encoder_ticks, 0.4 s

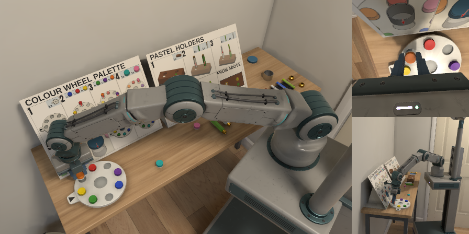R joints -48 68 -9 50 5 60 60, 572 480 51, 8 -3 -100, -30 -95 0, 24. Torso joints 580. Base. Camera -2 668 893, 43 -52 -74, -77 -64 0
1498,2816,1942,2621,2102,2733,2735,24,580,0,0,2048

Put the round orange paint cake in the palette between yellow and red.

1499,2824,1943,2620,2102,2726,2735,0,580,0,0,2048
